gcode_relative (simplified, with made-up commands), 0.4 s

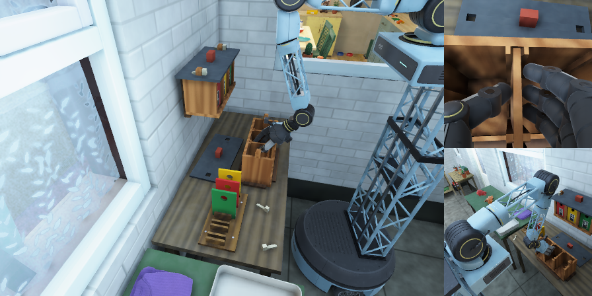R 604 18 150, 60 -15 -78, -19 -98 5, 12, tips 0 -20 175, 30 15 178, 0 15 178, -30 16 178. Base. Camera 675 1053 923, 9 -79 -61, -99 -12 0

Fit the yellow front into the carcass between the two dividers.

G91 G1 X0.1 Y0.0 Z11.7 A0.0 B0.0 C0.0 S21.6
M100 (thumb) 0.0 0.9 0.2
